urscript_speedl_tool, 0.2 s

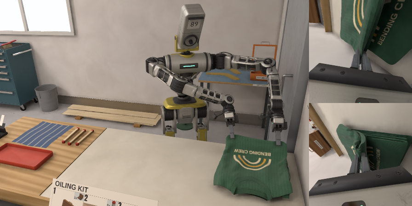R 391 778 1278, 1 70 -71, 27 68 68, 6. L 604 778 1196, -13 72 -68, 27 69 68, 7. Base. Camera 1729, -2 40 92, 100 4 0

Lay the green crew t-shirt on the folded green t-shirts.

speedl(in_tool([-0.008, 0.065, 0.000, -0.09, -0.06, 0.03]), a=5) # right
rq_move(242) # right
speedl(in_tool([-0.009, 0.063, -0.003, -0.11, -0.06, 0.02]), a=5) # left
rq_move(243) # left
set_base([0.000, 0.000, 0.00])
